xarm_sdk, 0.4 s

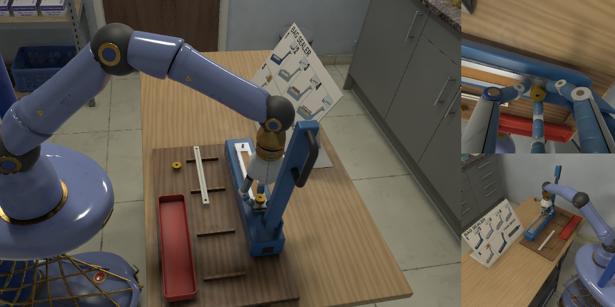R 605 105 106, 0 0 -100, 15 -99 -1, 32, tips 0 -24 147, 21 12 147, -21 12 147. Base. Camera 619 -518 818, -11 72 -68, 97 21 7
arm.set_servo_cartesian([604.6, 105.5, 106.2, -179.7, 0.1, 8.5])
arm.set_gripper_position(189)
arm.move_thumb(0.0, -23.6, 146.5)
arm.move_index(20.8, 11.6, 146.7)
arm.move_middle(-20.6, 12.3, 146.7)
base.move(0.0, 0.0, 0.0)

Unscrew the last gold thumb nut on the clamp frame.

arm.set_servo_cartesian([604.3, 104.9, 106.1, -180.3, 0.2, -41.1])
arm.move_thumb(0.0, -23.3, 146.6)
arm.move_index(20.1, 12.2, 146.9)
arm.move_middle(-20.6, 12.4, 146.8)
base.move(0.1, 0.0, 0.0)
